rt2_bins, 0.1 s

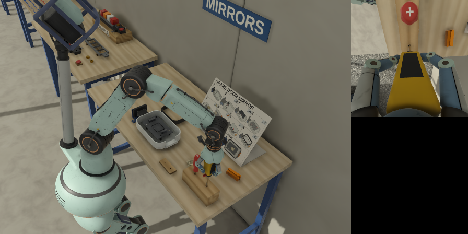R 285 -409 194, 2 3 -100, 81 -58 -1, 37, tips 0 -27 146, 29 15 146, -13 16 144. Base. Camera -384 -990 1241, 48 59 -65, 79 -61 2

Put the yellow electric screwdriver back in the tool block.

0 128 128 127 128 128 128 216 128 128 128 128 128 128 128 128 128 128 128 128
